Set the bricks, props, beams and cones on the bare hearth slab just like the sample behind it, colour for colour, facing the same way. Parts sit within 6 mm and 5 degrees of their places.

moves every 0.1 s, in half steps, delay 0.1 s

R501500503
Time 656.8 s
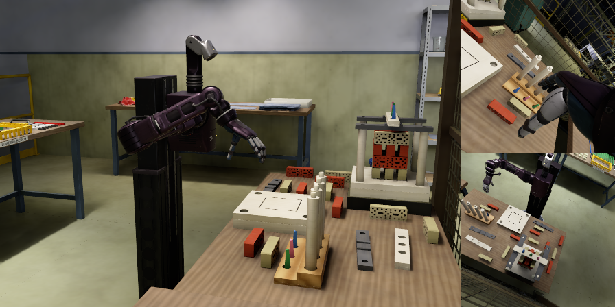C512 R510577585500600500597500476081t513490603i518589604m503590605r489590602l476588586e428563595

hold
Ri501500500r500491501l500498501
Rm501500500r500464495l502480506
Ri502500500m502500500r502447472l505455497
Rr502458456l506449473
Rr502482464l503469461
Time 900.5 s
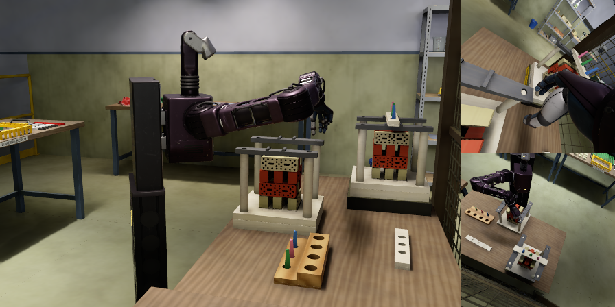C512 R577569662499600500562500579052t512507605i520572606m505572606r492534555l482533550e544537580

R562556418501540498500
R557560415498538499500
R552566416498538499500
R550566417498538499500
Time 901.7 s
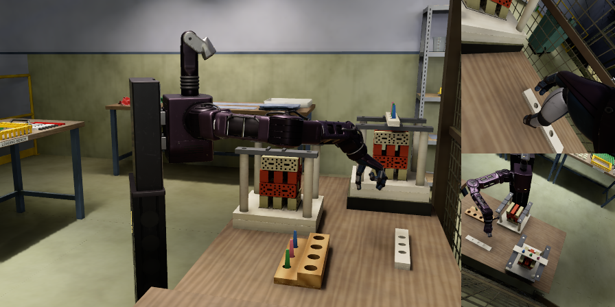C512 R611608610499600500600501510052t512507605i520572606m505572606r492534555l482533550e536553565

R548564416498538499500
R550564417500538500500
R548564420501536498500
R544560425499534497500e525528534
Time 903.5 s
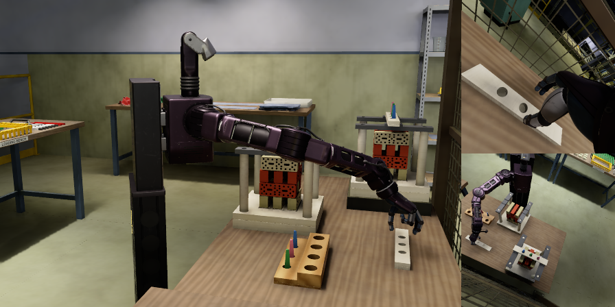C512 R628631582500600500594500467052t512507605i520572606m505572606r492534555l482533550e543565575

R499552502
R497554501
R497546501
R497534501
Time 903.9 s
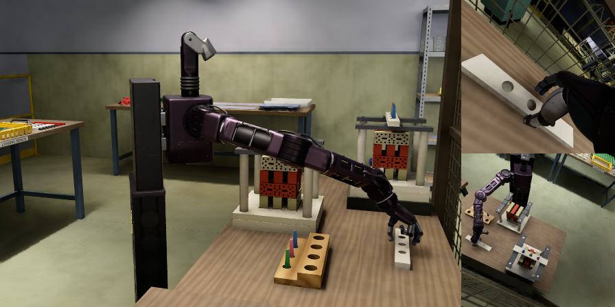C512 R628640582499600500594500467052t512507605i520572606m505572606r492534555l482533550e544570578

R497518501
hold
hold
hold
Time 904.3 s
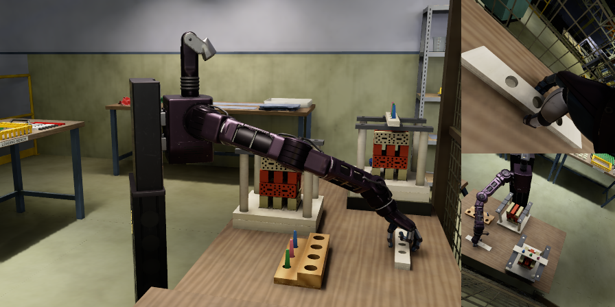C512 R628644582500600500594500467052t512507605i520572606m505572606r492534555l482533550e545573580

Rt500511500i500491500m500488500
hold
Rt500511500i500490500m500489500
Rt500498499i500493499m500499499
Rt501505499i500496499m500496498
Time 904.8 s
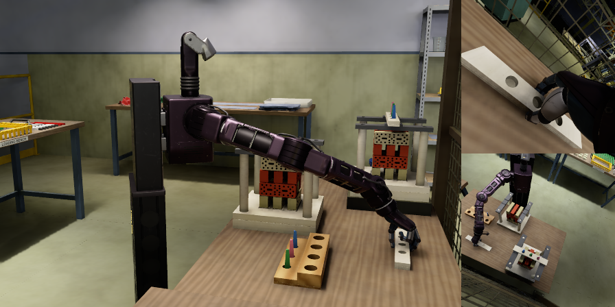C512 R628644582500600500594500467037t512514605i520563606m506563606r492534555l482533550e545573580

Rt501516497i499492498m499491497r500500498l500500499
Rt502527493i499489497m499487496l500500498
Rt502528492i499488497m499487496r500500497
R497484501t503528492i499486497m500486496l501500498
R499462502r500500498l501500498
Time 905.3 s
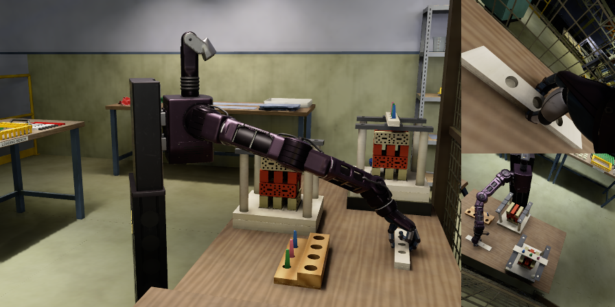C512 R628644582500600500594500467035t512515604i520562605m505562605r492533553l482533548e545573580

R494436510m500485495r500500498
R479416524500496500500r500500498l500500498e484444461
R463406541500494500500
R452404554500492500500r500500498l500500498
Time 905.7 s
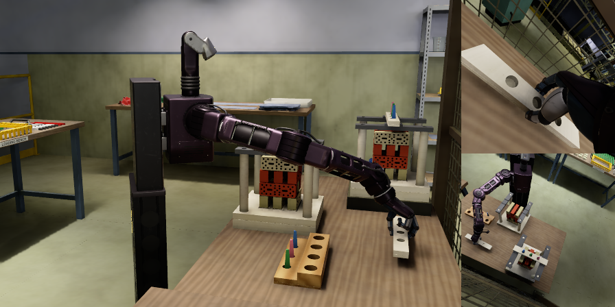C512 R627633584500600499595500468034t513515605i520562605m506562606r492533551l482533545e543567575

R445410564500490500500
R444410566500488500500
R444410568502488501500r500501499l500501499
R441408569502490501500
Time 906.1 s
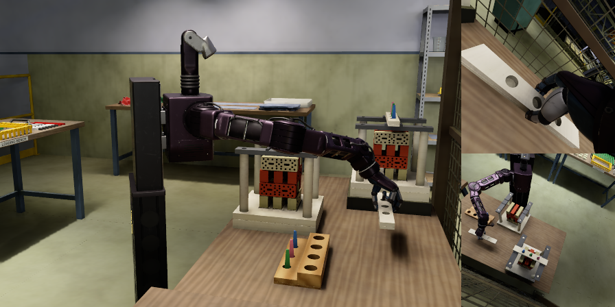C512 R617616596500600499597499475034t513515605i520562605m506562606r492533549l482533544e538558567

R441408569501490503500
R443408569499488502500e493462495
R444410568499488502500r500501499l500501499e494458498
R443410569500488500500e497448503
